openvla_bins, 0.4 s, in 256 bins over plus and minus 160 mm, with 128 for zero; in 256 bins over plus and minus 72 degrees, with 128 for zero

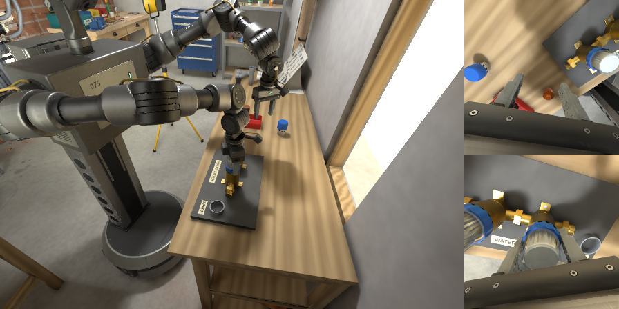R 3 45 813, -4 75 66, 28 65 -71, 57. L 136 -176 902, -4 75 66, -90 26 -34, 62. Base. Camera 692, 4 -75 -66

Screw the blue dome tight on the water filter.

128 128 128 128 130 130 167 128 128 128 128 128 128 144 128 128 128
